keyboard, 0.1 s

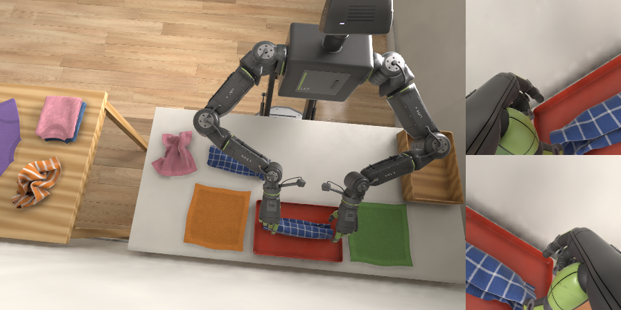R 157 1036 42, 5 95 -32, -10 -31 -95, 45, tips 15 6 125, 15 88 126, 6 43 74, -10 40 66, -21 39 60. L 385 1032 12, -11 95 -30, 10 32 94, 45, tips 15 -6 125, 15 -88 125, 6 -44 74, -10 -40 66, -21 -39 59. Base. Camera 1125, 0 96 29, 100 0 0

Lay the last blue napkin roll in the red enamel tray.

R> r1 w1 x1 L> r1 w1 x1
